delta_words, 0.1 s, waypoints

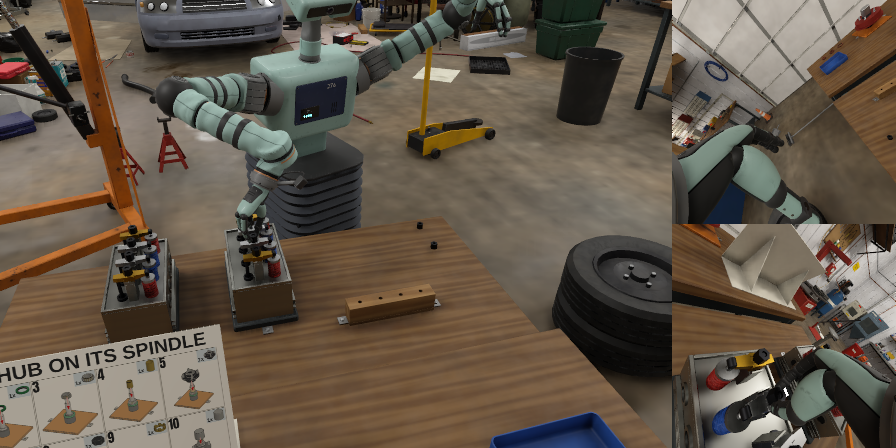R -193 648 979, 0 100 -1, -71 0 -70, 4, tips 7 28 104, 15 51 105, 6 38 53. L 407 298 1450, 0 100 0, -57 0 82, 81, tips 13 10 103, 18 -89 104, 3 -90 105. Base. Camera 834, 0 53 85, 100 1 0

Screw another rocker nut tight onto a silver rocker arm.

R away 1 tipaway 0 close 4t513520493i502481492m500500500 L away 1 tipaway 0 B500500500
